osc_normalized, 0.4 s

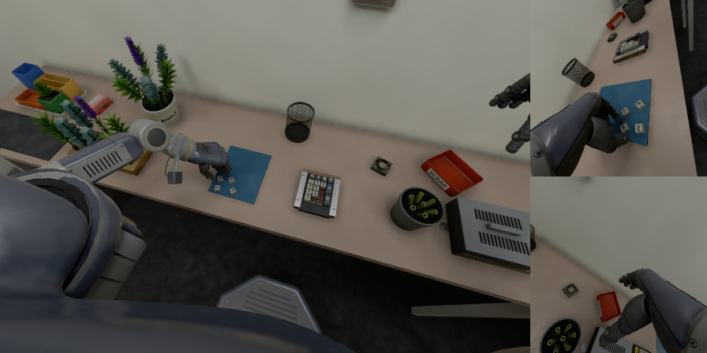R 516 -313 1164, 0 0 -100, 100 0 0, 96, tips 15 -12 123, 21 106 124, 4 106 125, -13 107 122, -28 104 102. L 395 259 886, 0 0 -100, -59 80 0, 10, tips 15 -29 124, 15 -65 125, 7 -43 74, -10 -40 66, -21 -39 60. Base. Head 17 59. Camera 98 20 1469, 49 15 -86, 30 -95 0

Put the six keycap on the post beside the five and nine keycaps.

[0.000, 0.000, 0.000, 0.000, 0.000, 0.000, -1.00, 0.000, 0.000, 0.000, 0.000, 0.000, 0.000, 0.000, 0.000, 0.000, 0.000, 0.000, 0.000, 0.000, 0.000, 0.000, 0.001, 0.000, -0.040, 0.000, 0.000, 0.000, 0.80, 0.000, 0.000, 0.000, 0.000, 0.000, 0.000, 0.000, 0.000, 0.000, 0.000, 0.000, 0.000, 0.000, 0.000, 0.000, 0.000, 0.000, 0.000, 0.000, 0.000]
